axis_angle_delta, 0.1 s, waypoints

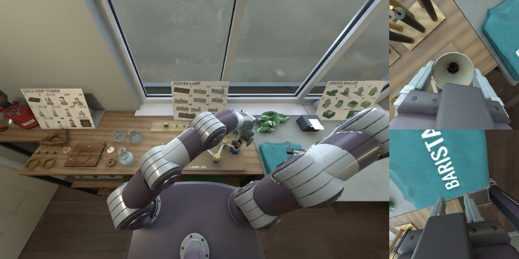R 251 -520 152, 0 0 -100, -99 15 0, 44. L 419 -279 169, 19 -22 -96, -77 -64 -1, 89. Base. Head 0 54. Camera 15 -4 823, 58 0 -81, 0 -100 0

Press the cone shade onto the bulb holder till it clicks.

right position: 0.0 -0.1 -0.1; rotation: -0.05 0.33 -0.94 0.9
left position: 0.0 0.0 -0.2; gripper: 7.9
base: 0.0 0.0 0.0
head: -0.3 -0.5
